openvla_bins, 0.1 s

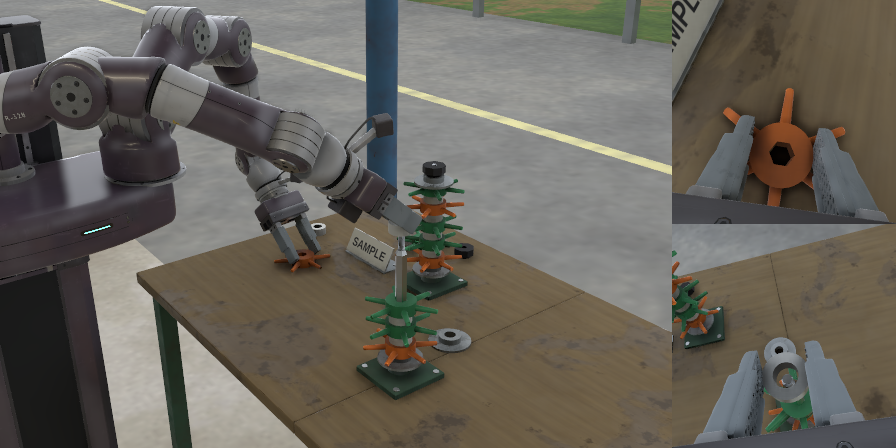R 95 -10 1153, 66 42 62, 52 34 -78, 34. L -66 57 1621, 47 87 -16, -75 29 -60, 47. Base. Camera 731, -2 -91 -40

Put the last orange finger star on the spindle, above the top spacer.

128 130 130 128 128 128 67 128 128 128 128 128 128 100 128 128 128
